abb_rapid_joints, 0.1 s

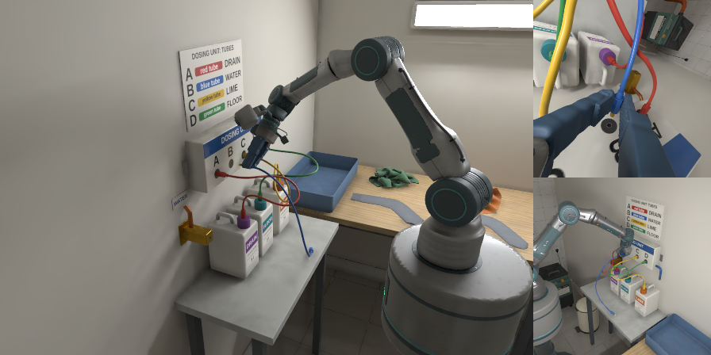R joints 20 35 87 44 61 -38, 672 -67 1200, 27 55 -79, -1 82 57, 14. Torso joints 327. Base. Camera 82 971 1712, 40 -81 -43, -90 -44 -1
MoveAbsJ [19.5,35.3,86.6,44.0,61.4,-38.2], vmax, fine, tool0;
g_MoveTo 13.6;
Set_torso [327.4];
Set_base [0.0,0.0,0.0];

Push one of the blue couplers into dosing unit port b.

MoveAbsJ [18.9,38.1,81.3,43.0,63.3,-37.2], vmax, fine, tool0;
g_MoveTo 0.0;
Set_base [0.1,0.0,0.0];
